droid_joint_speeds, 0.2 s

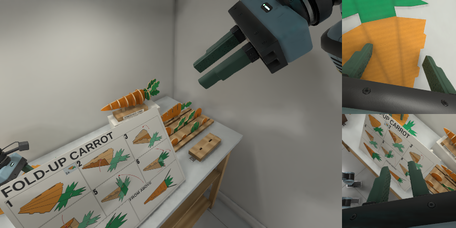R joints 109 26 -38 104 -79 93 -25, 448 -43 1247, 9 72 -69, 94 15 29, 30. L joints 83 67 -73 67 -70 76 -72, 488 493 807, -1 -43 -90, -90 -39 19, 83. Torso joints 426. Base. Camera 191 3 1350, 81 3 -59, 4 -100 0

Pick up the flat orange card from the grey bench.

[0.00, -0.01, -0.01, -0.01, -0.01, 0.00, 0.00, 0.73, -0.15, 0.28, 0.03, 0.53, -0.17, -0.62, 0.11, 0.05, 0.001, 0.000, 0.000, 0.00]
